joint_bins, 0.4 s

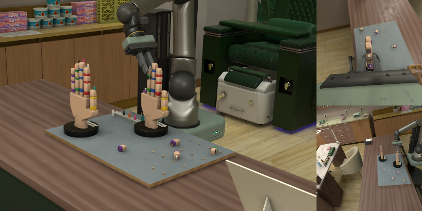R joints 49 -15 -32 117 33 66 -85, 192 -334 237, 63 -9 -77, -13 -99 0, 18. Torso joints 318. Base. Camera 1485 -1541 670, -68 66 -30, 69 72 3

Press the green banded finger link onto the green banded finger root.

127 131 127 133 128 123 123 0 128 128 128 128
